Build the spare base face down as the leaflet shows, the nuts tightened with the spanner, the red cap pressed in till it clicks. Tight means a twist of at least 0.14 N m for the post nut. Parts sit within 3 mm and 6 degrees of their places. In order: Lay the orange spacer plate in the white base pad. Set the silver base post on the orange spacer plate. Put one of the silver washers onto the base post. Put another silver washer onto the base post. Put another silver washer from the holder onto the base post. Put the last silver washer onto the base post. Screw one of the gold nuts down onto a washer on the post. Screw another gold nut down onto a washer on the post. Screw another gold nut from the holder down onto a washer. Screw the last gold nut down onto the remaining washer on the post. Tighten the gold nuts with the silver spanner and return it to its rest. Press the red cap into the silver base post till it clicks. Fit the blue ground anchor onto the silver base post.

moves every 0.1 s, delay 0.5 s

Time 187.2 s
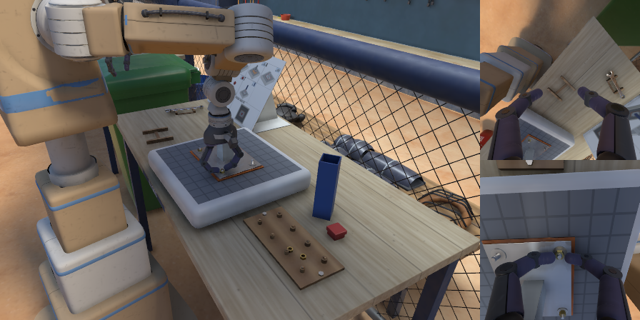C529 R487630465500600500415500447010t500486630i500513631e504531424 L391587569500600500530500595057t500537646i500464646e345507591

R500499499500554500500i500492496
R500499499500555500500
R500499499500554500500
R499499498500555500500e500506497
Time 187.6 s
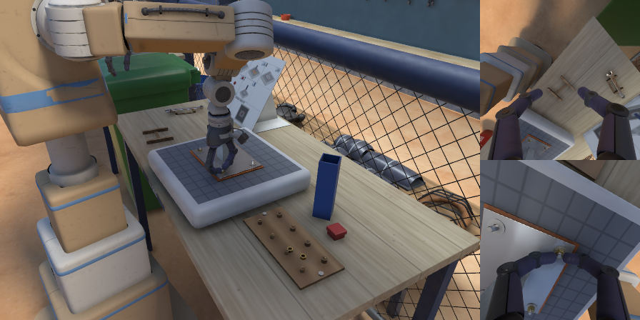C529 R487630465500600500437500423008t500487630i500511630e504529425 L391587569500600500530500595057t500537646i500464646e345507591

R499499498500556500500
R499499498500555500500
R499499498500555499500
R499499498500551500500e500503498
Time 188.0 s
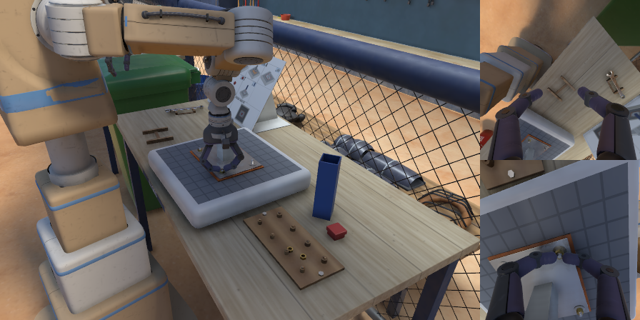C529 R487630465500600499400500500007t500487630i500511630e504533423 L391587569500600500530500595057t500537646i500464646e345507591

R499499498500533500500
hold
R499499498500502500500
hold
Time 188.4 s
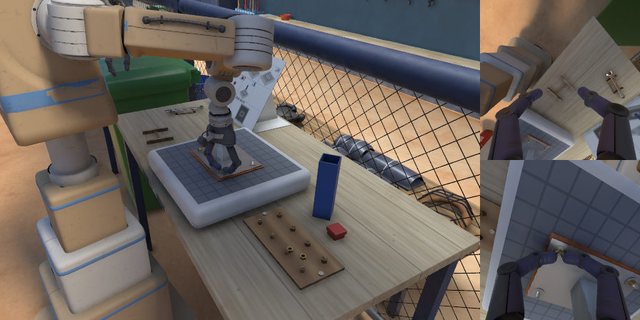C529 R487630466500600500426500567007t500487630i500511630e504535422 L391587569500600500530500595057t500537646i500464646e345507591

Rt500504498i500493497
R499499498500498500500t500501499i500498499
R499499498500494500500t500499500i500501500
R499499498500476500500t500496500i500503500
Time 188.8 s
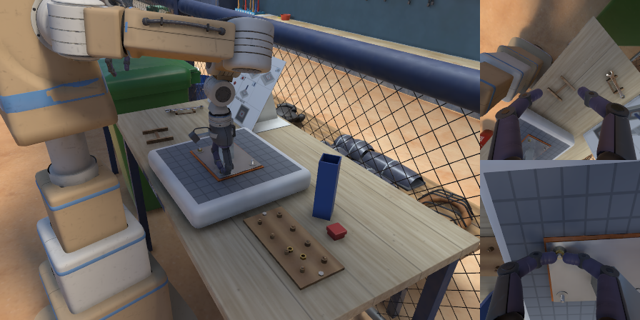C529 R487630466500600499457501590007t500488630i500511631e504536422 L391587569500600500530500595057t500537646i500464646e345507591

R499499499500456500500i500503500
R499499500500447500500
R499499499500445500500
R499499499500445500500e500493505
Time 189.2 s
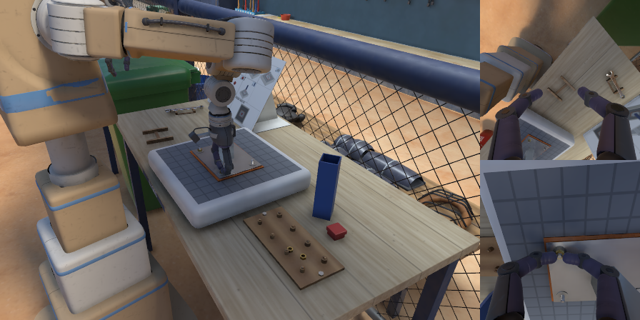C529 R487630465500600500455500589007t500488630i500512631e504536422 L391587569500600500530500595057t500537646i500464646e345507591

R499499499500446500500
R500498500500444500500
R500498499500445500500t500506500i500495500e500492504
R499499499500446500500
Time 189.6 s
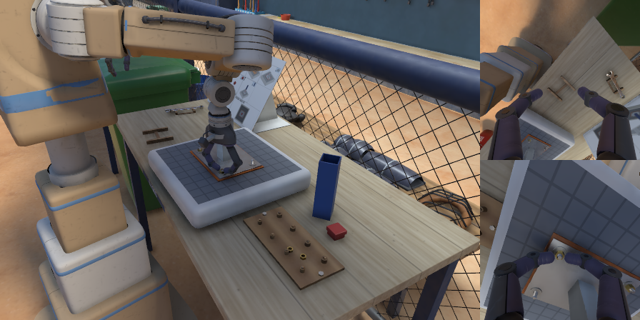C529 R487630465500600499411500545014t500484630i500515631e504535422 L391587569500600500530500595057t500537646i500464646e345507591

R499499499500450500500t500506500i500495500
R499499499500469500500t500500499i500499499
R499499498500493500500t500502497i500496497
R499499499500521500500i500494496
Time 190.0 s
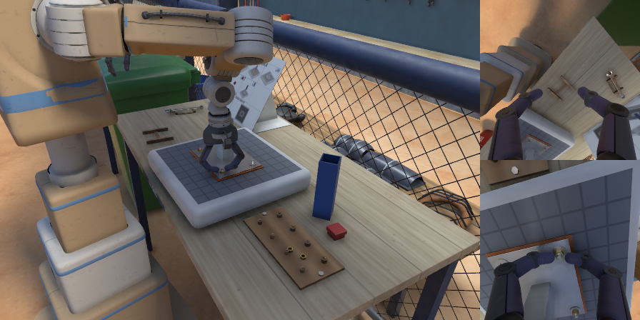C529 R487630465500600500407500464014t500484630i500515631e504532424 L391587569500600500530500595057t500537646i500464646e345507591

R499499499501543500500t500504497e500504498
R500499499501553500500i500493497
R500499499500555500500t500505497
R500499499500556500500t500506497i500492496
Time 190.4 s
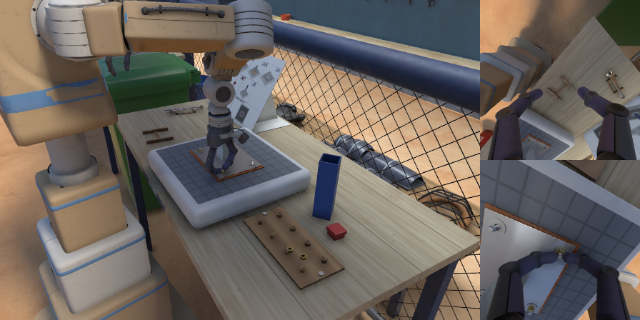C529 R487630465501600500441500419007t500487631i500511631e504529425 L391587569500600500530500595057t500537646i500464646e345507591

R500499499500555500500
R500499498500556500500e500504498
R499499498500556500500
R499499498500555500500
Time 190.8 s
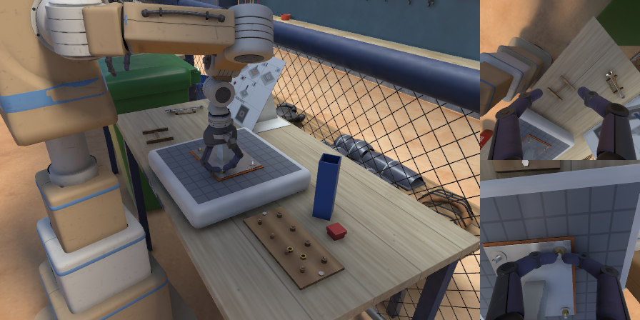C529 R487630465500600500405500470007t500487630i500511630e504531424 L391587569500600500530500595057t500537646i500464646e345507591

R500499499500551500500
R500499499500532500500
hold
hold
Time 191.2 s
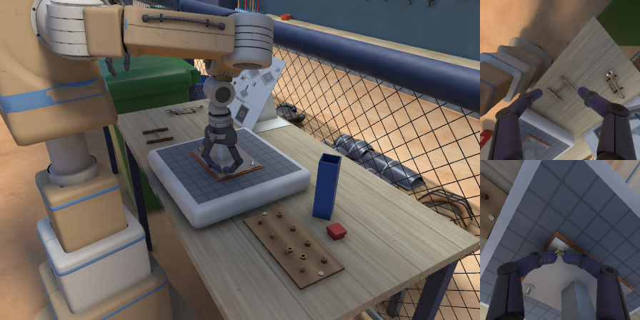C529 R487630465500600500419500559008t500487631i500512631e504534422 L391587569500600500530500595057t500537646i500464646e345507591

R500499499500500500500
Rt500504498i500492496
Rt500501499i500497499
R499497499t500499500i500501500
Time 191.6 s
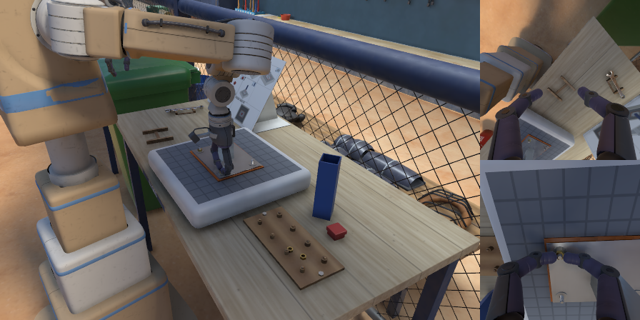C529 R487630465500600499457500590008t500487631i500512631e504536421 L391587569500600500530500595057t500537646i500464646e345507591

R499488499t500497500i500503500
R501479497500498501500t500494500i500506500e502481500
R508483487500490501500t500494500i500506500e503477491
R516492476500481500500i500504499e503484477
R524501466500473500500t500499500
R529507460500468500500
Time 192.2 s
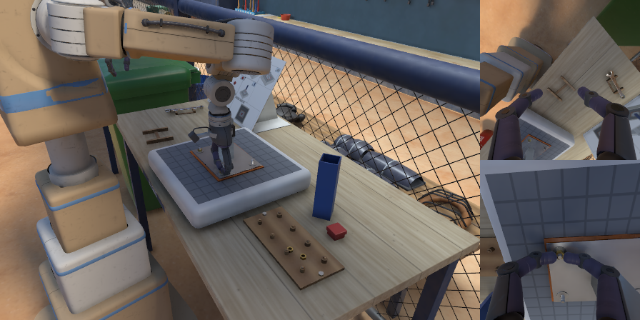C529 R487629465500600499457501590009t500487630i500513632e504536422 L391587569500600500530500595057t500537646i500464646e345507591

R530510457500466500500
R532510456500464500500
R531509458500465500500
R530509458500465499500
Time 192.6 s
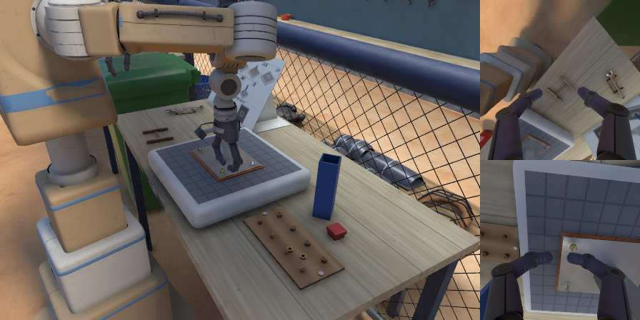C529 R494624456500600499435500576021t500481630i500518631e505528411 L391587569500600500530500595057t500537646i500464646e345507591

R530509458500465499500
R531509458500464499500
R531509457500464499500
R530509458500465499500e494506487
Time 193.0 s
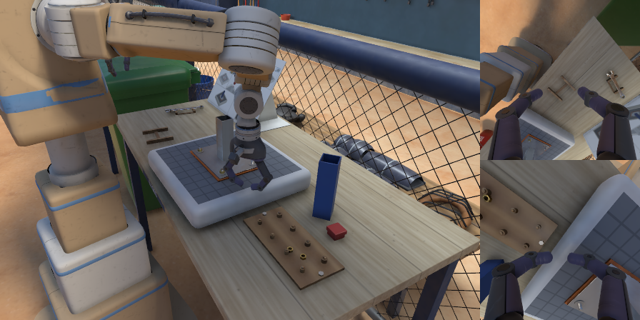C529 R506629440499600499408499539021t500481631i500519631e504529398 L391587569500600500530500595057t500537646i500464646e345507591

R529509459499465499500e496509492
R527508462499468499500e499505499
R522505469500474500500e500504502
R515502479500481499500e500506501
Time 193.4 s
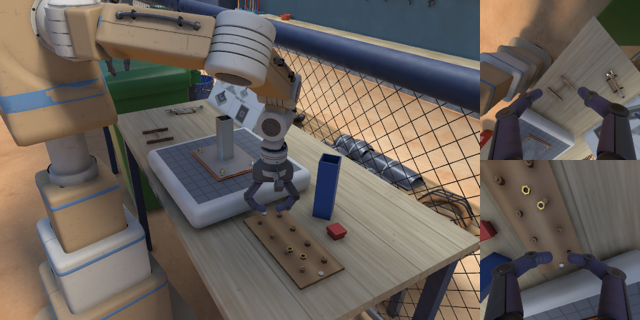C529 R522634420500600500402500482021t500481631i500519631e500529384 L391587569500600500530500595057t500537646i500464646e345507591

R506501490500490499500
R501499497
hold
hold
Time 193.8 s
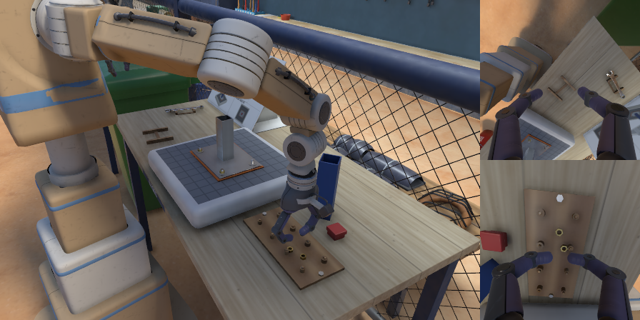C529 R534638405500600500418500443021t500481631i500519631e499532382 L391587568500600500530500595057t500537646i500464646e345507591

hold
hold
R499498501
R498498502
hold
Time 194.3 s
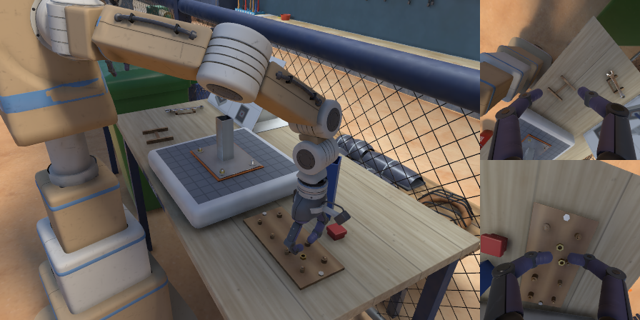C529 R537639401500600500426500433021t500481631i500519631e498533381 L391587568500600500530500595057t500537646i500464646e345507591

R499498500
hold
hold
hold
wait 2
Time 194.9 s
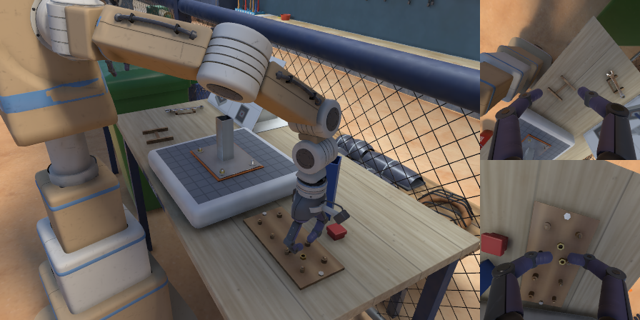C529 R537639401500600500426500433021t500481631i500519631e498533382 L391587568500600500530500595057t500537646i500464646e345507591

hold
R498506500
R497513499
R497514499
R497511500
R498510500500500500500
R498509500
R499504500
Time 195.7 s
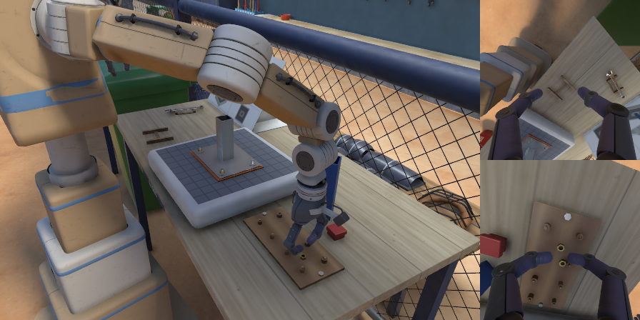C529 R536641401500600500426500433021t500481631i500519631e499534382 L391587568500600500530500595057t500537646i500464646e345507591

R499500500
hold
Rt500506500i500495500
hold
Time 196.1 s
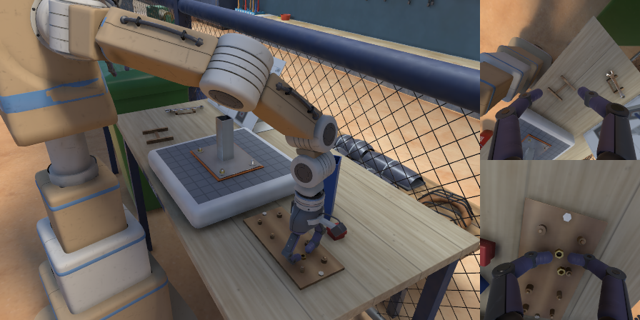C529 R536647401500600500426500433021t500481631i500519631e499537385 L391587568500600500530500595057t500537646i500464646e345507591

Ri500495500
Rt500503500i500495500
Rt500503500i500495500
Rt500499499i500498499
Rt500501497i500496497
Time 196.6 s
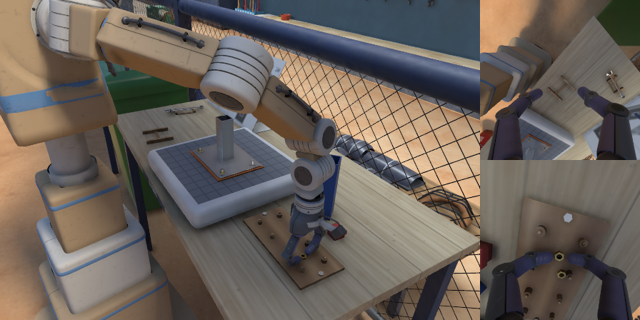C529 R536648401500600500426500433016t500484631i500517631e499538385 L391587568500600500530500595057t500537646i500464646e345507591

Rt500503496i500493495
Ri500494496
R499498500t500502500i500496499
R499497500t500503500
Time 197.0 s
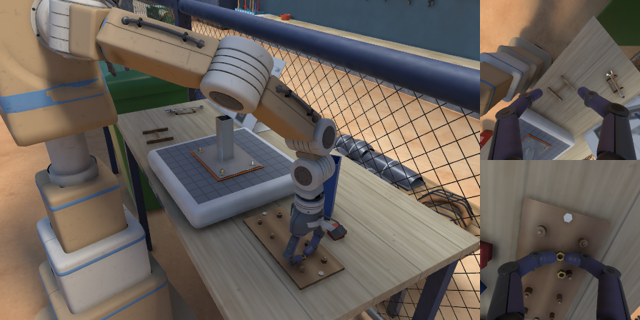C529 R536648401500600500426500433009t500487631i500513631e499538385 L391587568500600500530500595057t500537646i500464646e345507591

R499495500t500503499i500495498
R499495500t500504498i500494497
R499493500t500505497i500493496
R498492500i500492496
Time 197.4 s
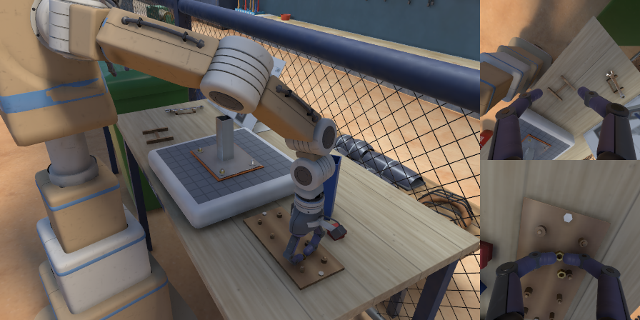C529 R536648401500600500426500433008t500487629i500511629e499538385 L391587569500600500530500595057t500537646i500464646e345507591

R498494501
hold
R499498500
hold
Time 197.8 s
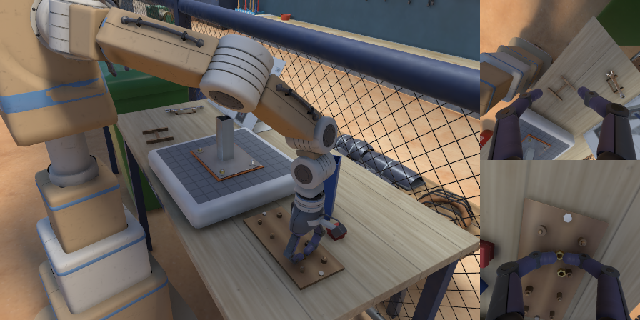C529 R536647401500600500426500433007t500487630i500511630e499538385 L391587568500600500530500595057t500537646i500464646e345507591

hold
hold
R498487502500499500500
R497477507500497500500
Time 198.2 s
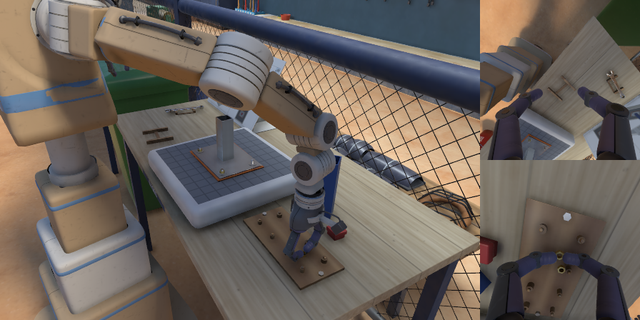C529 R536645401500600500426500433007t500487630i500511630e499537384 L391587568500600500530500595057t500537646i500464646e345507591

R491478521500490500500
R486484536500483500500
R483486546500478500500
R481487551500476500500
R481488551500476500500
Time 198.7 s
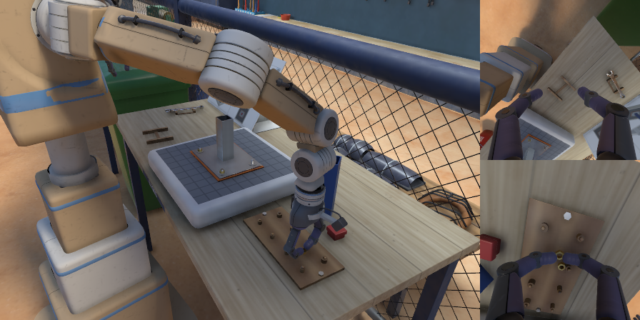C529 R536642402500600500427500432007t500487630i500511630e499536383 L391587568500600500530500595057t500537646i500464646e345507591

R481488552500476501500e511493535
R480487552500476501500
R481487552500476500500
R481487551500476500500
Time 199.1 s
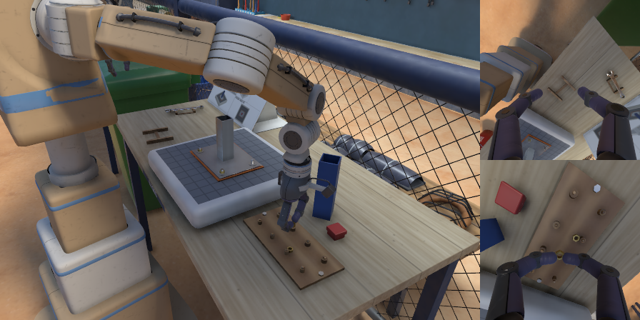C529 R529635421501600500452500412007t500487630i500511630e501531387 L391587569500600500530500595057t500537646i500464646e345507591

R480487552500476501500
R481488551501476501500
R482488550501477500500
R483489546500478500500
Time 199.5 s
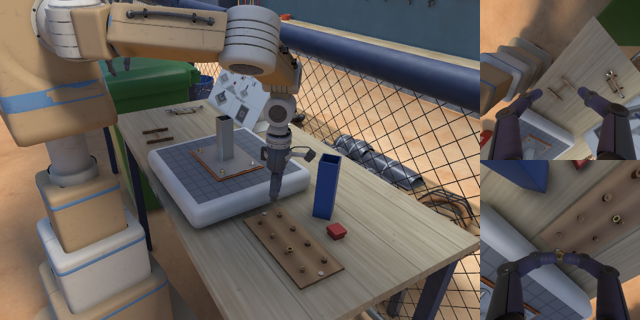C529 R522630440500600500482500402007t500487630i500511630e504529398 L391587569500600500530500595057t500537646i500464646e345507591

R485492538500481500500
R490500526501487500500
R495508512501494500500
R498507502
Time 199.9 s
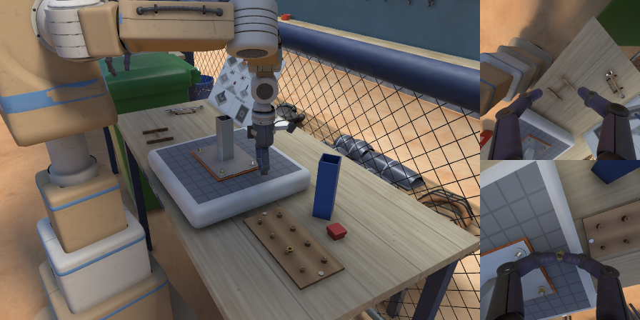C529 R513625466500600500523500403007t500487630i500511630e505526421 L391587569500600500530500595057t500537646i500464646e345507591

R499502499
hold
hold
hold
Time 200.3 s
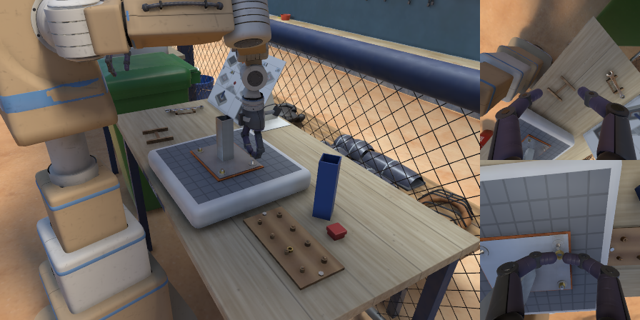C529 R508624478500600500541500409007t500487630i500511630e503525431 L391587569500600500530500595057t500537646i500464646e345507591

hold
R500499498
R501499497
hold
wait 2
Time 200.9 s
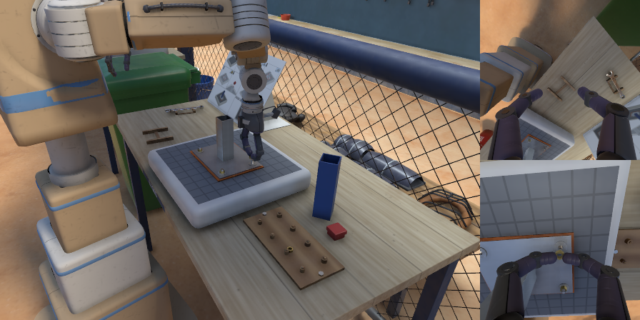C529 R508626478500600500542500409007t500487630i500511630e502527432 L391587569500600500530500595057t500537646i500464646e345507591

hold
hold
hold
hold
